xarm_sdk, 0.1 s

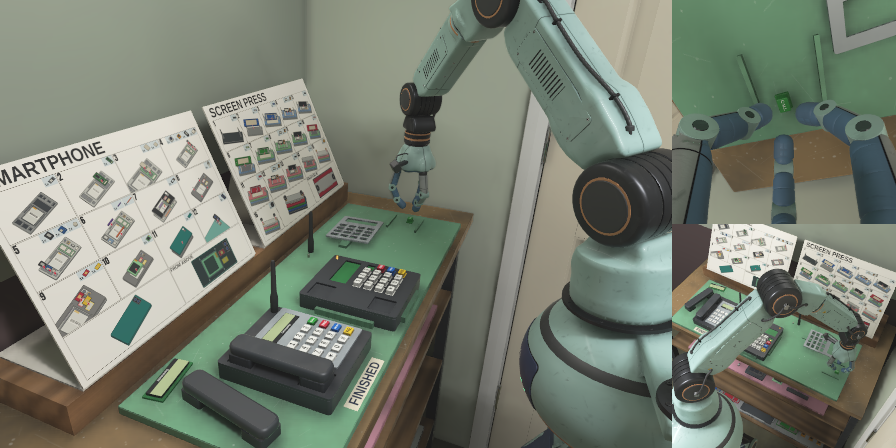R 349 -397 64, 0 0 -100, 66 -75 0, 24, tips 0 -20 146, 17 10 147, -17 10 147. Base. Camera 159 755 526, 29 -86 -41, -95 -32 2
arm.set_servo_cartesian([349.1, -397.2, 63.6, -179.8, 0.0, 41.3])
arm.set_gripper_position(143)
arm.move_thumb(0.0, -19.7, 146.5)
arm.move_index(17.5, 9.6, 146.8)
arm.move_middle(-17.5, 9.8, 146.7)
base.move(0.0, 0.0, 0.0)

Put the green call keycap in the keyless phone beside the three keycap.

arm.set_servo_cartesian([349.2, -397.1, 44.9, -179.8, 0.0, 42.6])
arm.move_index(17.8, 9.6, 147.1)
arm.move_middle(-17.5, 9.9, 146.6)
